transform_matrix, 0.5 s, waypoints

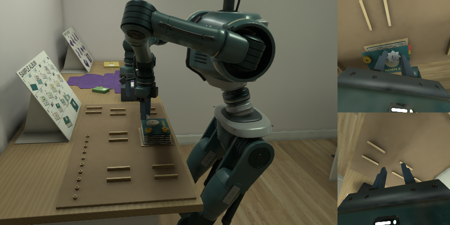R 344 -242 115, 0 0 -100, 70 72 0, 41. L 306 -39 89, 0 0 -100, -42 -91 0, 36. Base. Camera 414 1057 527, -17 -92 -36, -99 17 3
right matrix: -0.716 0.698 0.000 0.344 0.698 0.716 -0.001 -0.242 -0.001 0.000 -1.000 0.115; gripper: 0.041
left matrix: 0.909 -0.416 -0.004 0.306 -0.416 -0.909 -0.003 -0.039 -0.002 0.004 -1.000 0.089; gripper: 0.036
base: 0.000 0.000 0.000

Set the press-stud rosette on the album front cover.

right matrix: -0.717 0.698 0.000 0.344 0.698 0.717 -0.001 -0.242 -0.001 0.000 -1.000 0.115
left matrix: 0.916 -0.400 -0.004 0.289 -0.400 -0.916 -0.004 -0.031 -0.002 0.005 -1.000 0.087; gripper: 0.034
